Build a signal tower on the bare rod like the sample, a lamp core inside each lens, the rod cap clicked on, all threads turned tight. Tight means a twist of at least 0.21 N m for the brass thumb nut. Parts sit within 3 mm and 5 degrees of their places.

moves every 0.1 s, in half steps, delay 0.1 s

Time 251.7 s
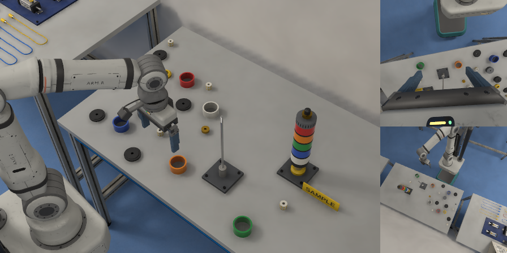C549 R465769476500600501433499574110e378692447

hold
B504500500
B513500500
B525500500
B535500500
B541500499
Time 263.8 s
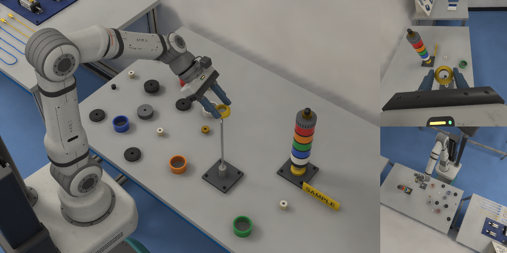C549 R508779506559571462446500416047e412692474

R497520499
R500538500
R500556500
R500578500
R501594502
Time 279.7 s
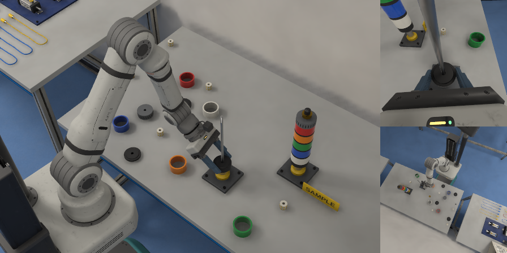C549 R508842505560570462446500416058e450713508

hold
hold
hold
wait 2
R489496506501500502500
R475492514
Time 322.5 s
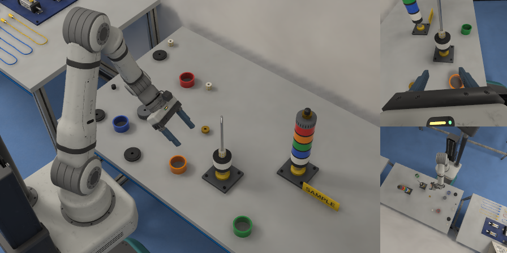C549 R473829528560570462446500416075e421705514

R407524563
R407524563
R407524563
R407526563
R407528563
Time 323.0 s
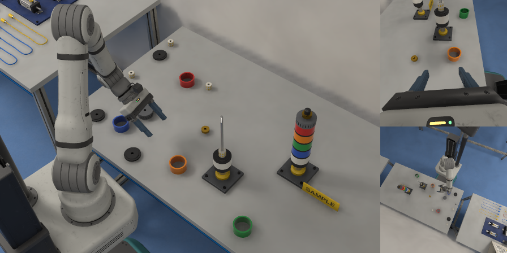C549 R449835545560570462446500416075e408711527

R409532563
R411534562
R419532555500500500500
R429528548
R446522536
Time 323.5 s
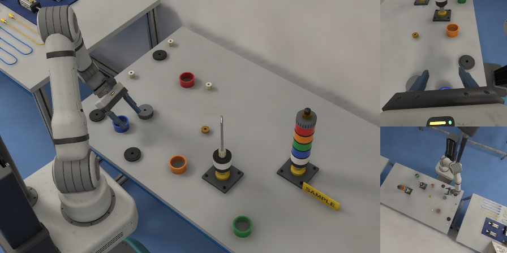C549 R426843560560570462446500416075e395721538

R464516526
R480510515
R489506510
hold
hold
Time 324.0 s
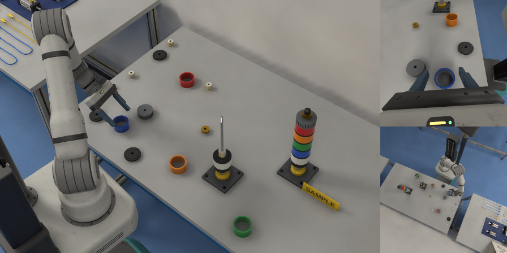C549 R418846565560570462446500416075e391725540

hold
R498514501
R496528501
R494536502
R496536501
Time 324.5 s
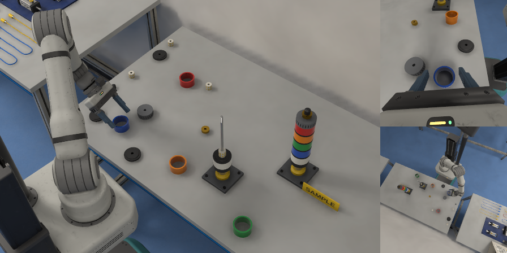C549 R418850565560571462446500416075e390728543

R498528501
R500516500
R500506500
hold
hold
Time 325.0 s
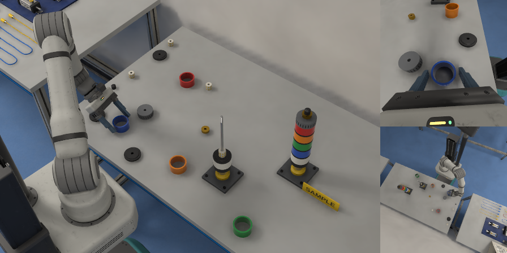C549 R418855565560571462446500416075e390731546

R500498500500500500471
hold
R500500500
hold
hold
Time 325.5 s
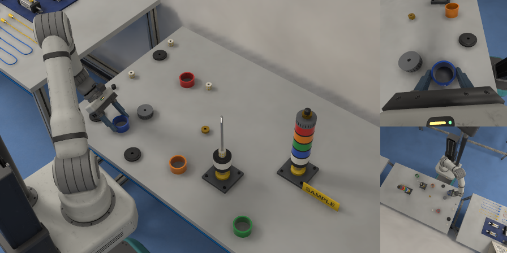C549 R418855565560571462446500416058e390731546

hold
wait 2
R500486500
R502470499
R510450493
R522436484
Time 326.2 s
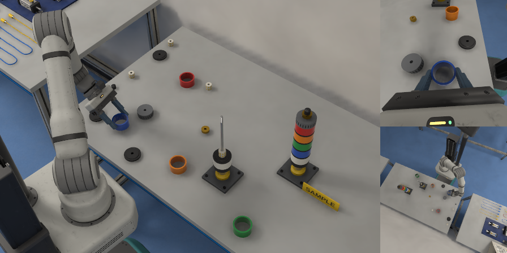C549 R418850565560571462446500416058e391727542

R540424475
R555418463
R564420456
R565424454
R568424455
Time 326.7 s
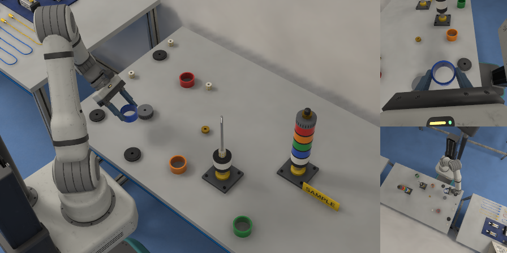C549 R432830556559571462446500416058e400710526

R568424455
R569426455
R567426453
R568426455
R568426455
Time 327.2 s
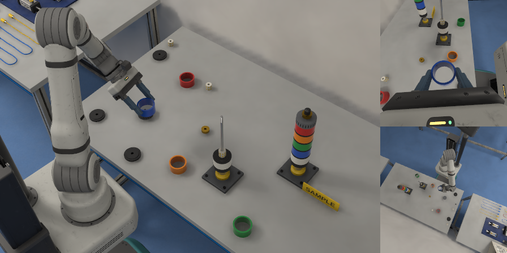C549 R450810544559571462446500416058e408699504

R569426455
R569426455
R571428454
R571430454
R573434451
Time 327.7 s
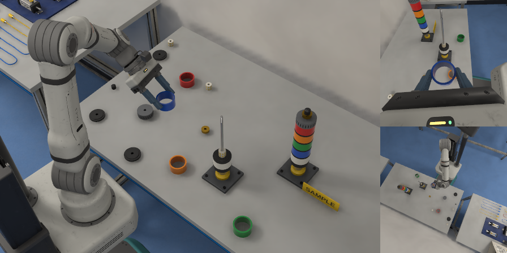C549 R469791531559571462446500416058e410693483

R576438450
R580444449
R582450448
R585458445
R587470445
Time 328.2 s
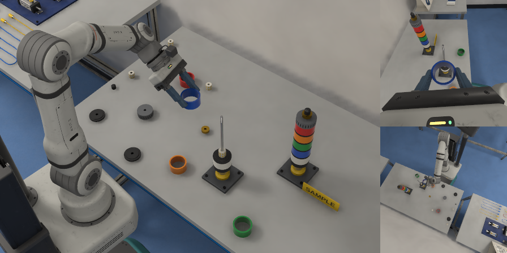C549 R490777517559571462446500416058e408692472

R580486449
R570500456
R553508468
R537510478
R522508489
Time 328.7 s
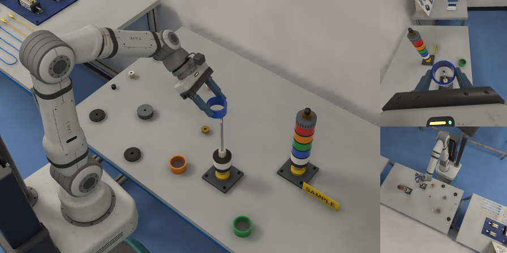C549 R506777506559571462446500416058e410692472

R513506494
hold
hold
hold
R500514500
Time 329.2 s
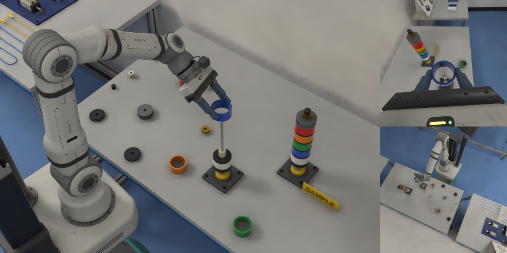C549 R507778506560571462446500416058e411692473

R500528500
R500544500
R501556502
R500574500
R500588500
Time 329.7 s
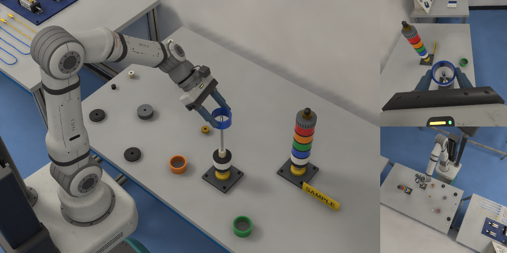C549 R508793506560571462446500416058e417693478

R498598501
R498598501
R498598501
R500594500501500502500
R500580500
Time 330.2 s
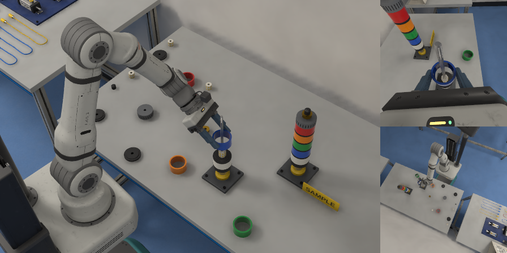C549 R508816506560571462446500416058e432699492

R500560500
R498540501
R498524501
R500514500
R499506498
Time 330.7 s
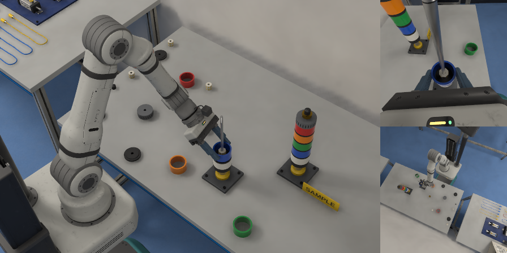C549 R508826506559571462446500416058e439703498

R499502498
hold
hold
R500502500500500500515
hold
hold
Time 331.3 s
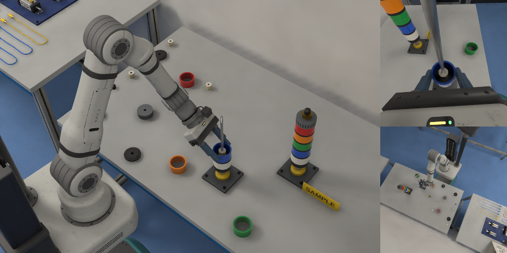C549 R508827506560571462446500416062e439703498

hold
R500498500
hold
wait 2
R487496506
R473492515
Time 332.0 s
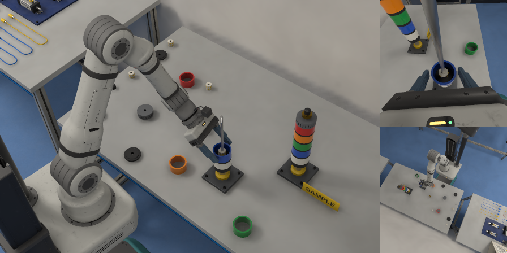C549 R508827506560571462446500416073e439703498

R454488527
R438488535500500500503
R418498539
R403512538500502500500
R396524536500504500500
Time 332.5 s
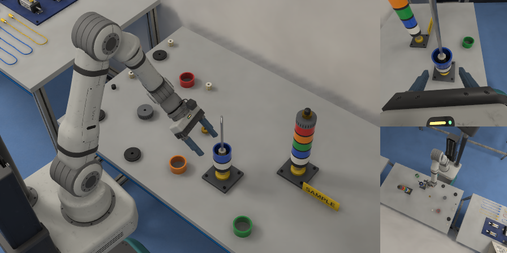C549 R491825514560570462446500416076e429701502

R395530532501504502500
R396534529501504502500
R395538527501504502500
R395540527500506500500
R395542527
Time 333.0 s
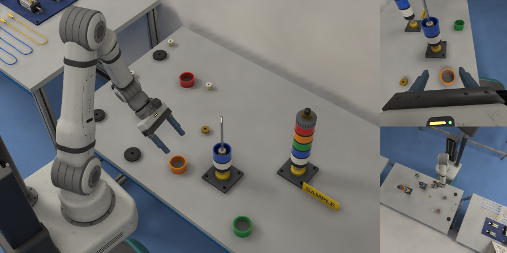C549 R461834523559570460443500418076e418705516

R395542527501504502500
R397542527501506502500
R409538523
R423532521501504502500
R444524516
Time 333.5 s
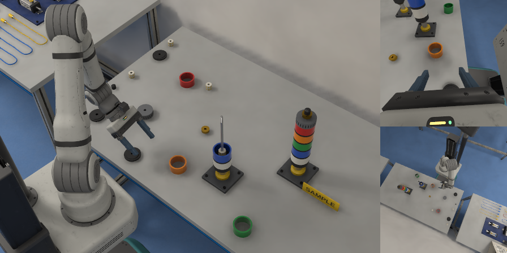C549 R438843529557570458440500420076e403713529

R462516512501502502500
R479510507
R490504503
hold
R498500501
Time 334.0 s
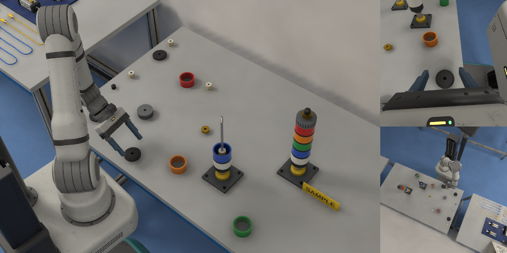C549 R431846531556571457440500420076e399715531

R498500501500502500500
hold
hold
hold
R500516500
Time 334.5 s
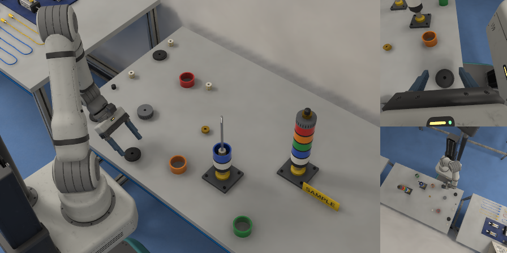C549 R431846531556571457439500421076e399715532

R500532500
R500544500
R500544500
R500534500
R498520501
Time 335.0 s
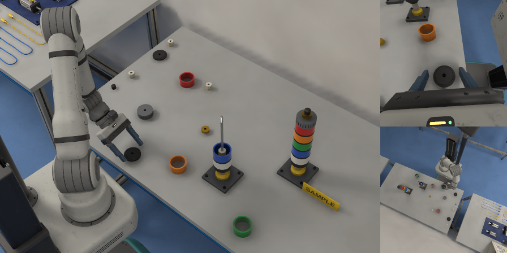C549 R431856531556570457439500421076e399723540

hold
R500502500
hold
R500500500500500500471
hold
hold
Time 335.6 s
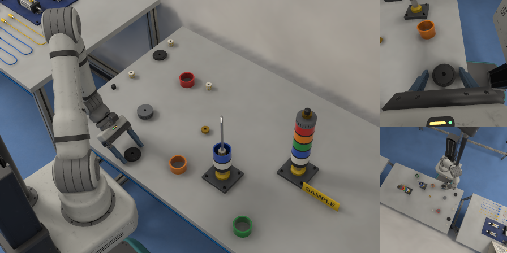C549 R431857531556571457439500421072e399724541

hold
hold
hold
hold
hold
R500486500
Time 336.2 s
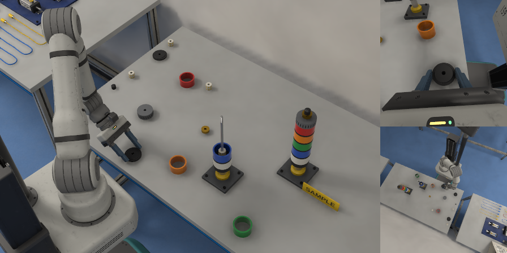C549 R431857531556571457439500421057e399724541

R502470499
R511448494
R522430491
R537416486
R553408481
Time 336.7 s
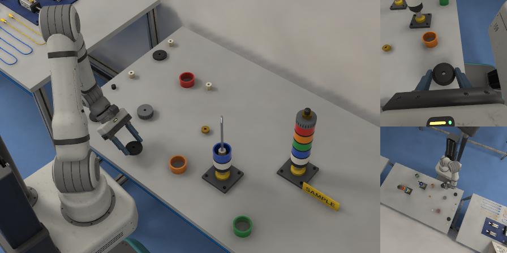C549 R435843530556571457439500421057e403712528

R562408478
R567412479
R569414478
R570414477
R570414475
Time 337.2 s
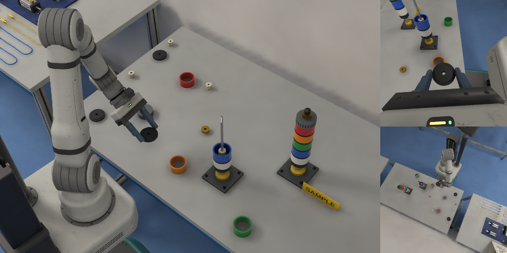C549 R454817523555571457439500421057e411698502

R570414475499498498500
R570412477
R570412477
R570414477
R571414479497498499500
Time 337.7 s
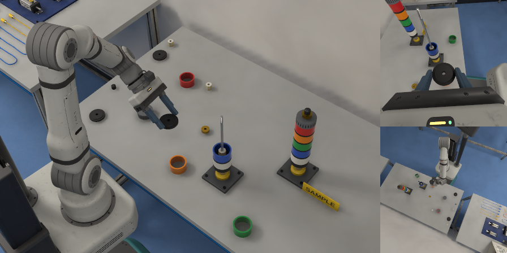C549 R471797517556572458439500420057e409692479

R575416478
R579422477499496498500
R586434472499496498500
R591448471499494498500
R591474475499492498500
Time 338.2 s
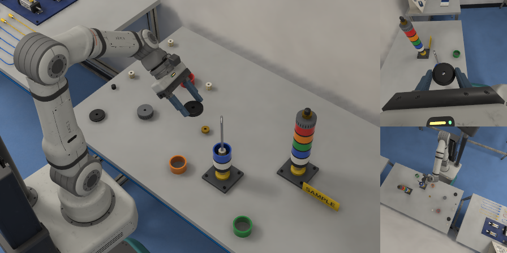C549 R492778510557571459442500419057e407692471

R583494478499492498500
R564508484499494498500
R543512490
R526510496500496500500
R514506498
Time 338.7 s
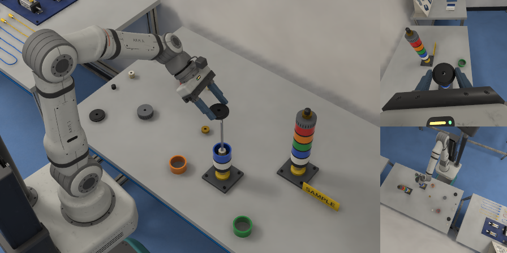C549 R507779506559571462446500416057e411692474

hold
hold
R501500502
hold
R500502500
R500506500
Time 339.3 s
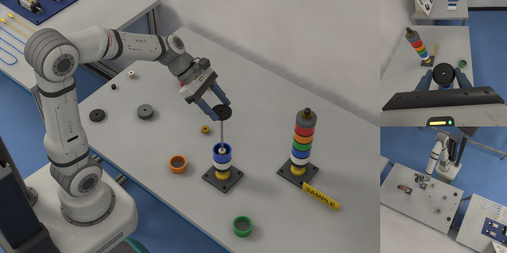C549 R507779506559571462446500416057e412692474

R500510500
R500512500
R500516500
R500522500
R500530500
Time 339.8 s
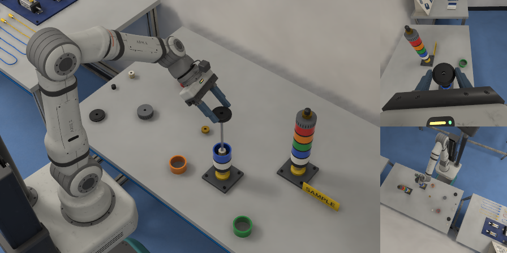C549 R507783506559571462446500416057e413692475

R500542500
R500554500
R500574500
R500590500
R500600500
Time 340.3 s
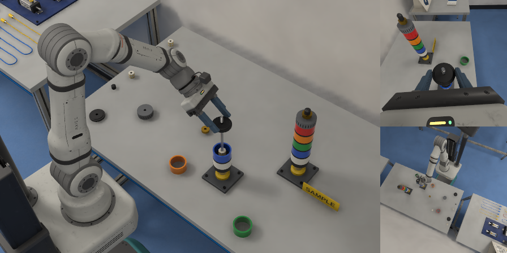C549 R508797506559571462446500416057e422694483

R498598501
R498582501
R498560501
R498540501
R500526500
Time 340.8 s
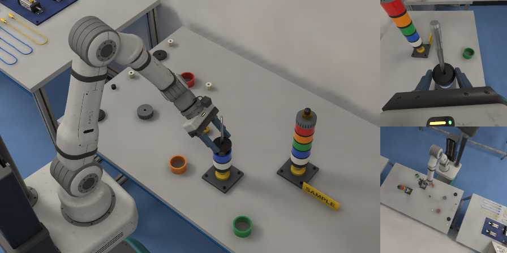C549 R508818506560570461446500416057e434700494

R500514500
R500508500
hold
hold
R500500500501500502517
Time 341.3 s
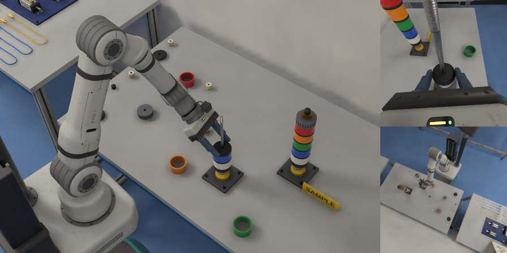C549 R508821506560570461446500416057e436701495

hold
hold
hold
hold
hold
R489496506
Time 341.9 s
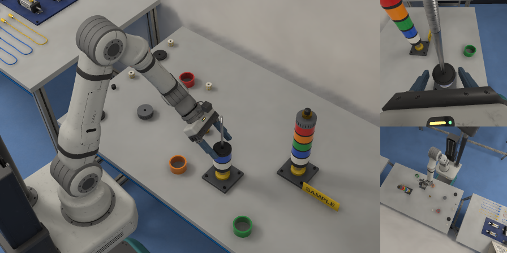C549 R508821506559571462446499416074e436701495

R477492514
R460486527
R450486541499500498466
R452494566
R460504586
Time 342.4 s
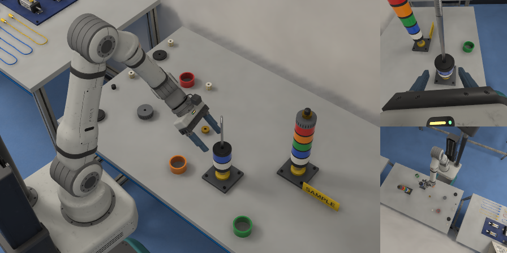C549 R498819515560570462446500416072e430700498

R475516600
R487522603
R493526603
R497526602
R501528602
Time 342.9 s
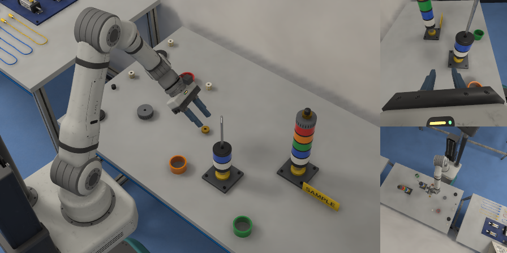C549 R494825544559570461446499416040e431708516

R506528603
R508530603
R508530603
R507530601
R509532600
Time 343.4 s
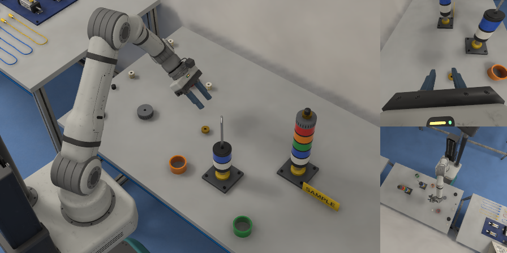C549 R495832568559571461446499416040e434722533

R510534602
R512534601
R511534599
R508534598
R508532590
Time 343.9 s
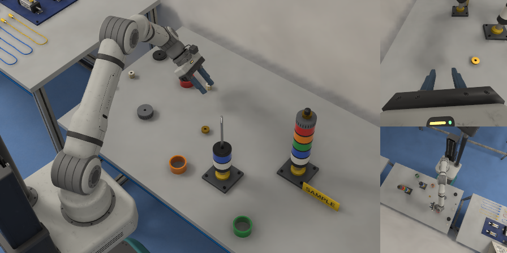C549 R498841595559571461446499416040e436743549

R508528577
R506520557
R503514541
R502508525
R502504514
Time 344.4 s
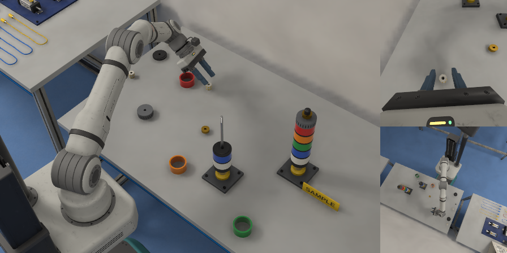C549 R499847609559571461446499416040e436758556

hold
hold
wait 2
R499514498
R499528496
R499540496
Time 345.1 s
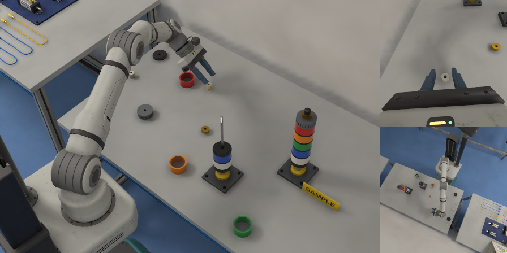C549 R499848609559571462446499416040e436760556

R499540498
R499530498
R500516500
R500506500
hold
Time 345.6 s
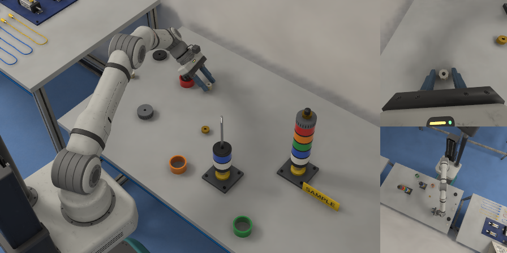C549 R499856609559571462446499416040e437764558

hold
R500498500502500499471
hold
hold
hold
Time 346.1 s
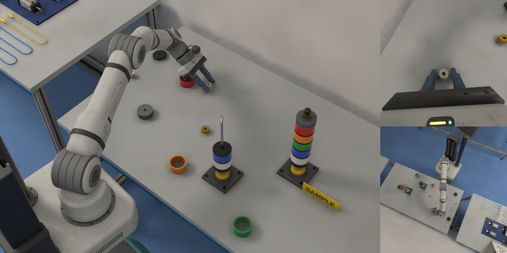C549 R499856609559571462446500416024e437763558

hold
hold
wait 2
R499486498
R499470496
R500448485
